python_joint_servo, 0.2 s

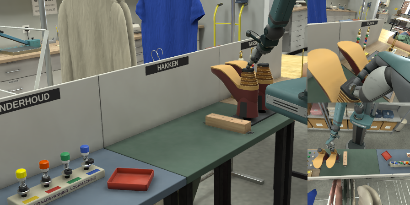R joints 13 26 121 -14 44, 619 -90 1060, 36 34 -87, 69 -72 0, 0, tips 19 38 121, 17 52 121, 6 43 71. Torso joints 738. Base. Camera -924 1005 1440, 89 -36 -28, -39 -92 -4
arm.servo_j([0.221, 0.458, 2.113, -0.240, 0.763])
arm.gripper.move(0.000)
arm.move_thumb(0.019, 0.038, 0.121)
arm.move_index(0.017, 0.052, 0.121)
arm.move_middle(0.006, 0.043, 0.071)
torso.move(0.738)
base.move(0.000, 0.000, 0.000)

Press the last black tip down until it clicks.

arm.servo_j([0.224, 0.494, 2.109, -0.267, 0.761])
arm.gripper.move(0.012)
arm.move_thumb(0.015, 0.026, 0.125)
arm.move_index(0.015, 0.065, 0.126)
arm.move_middle(0.006, 0.043, 0.074)
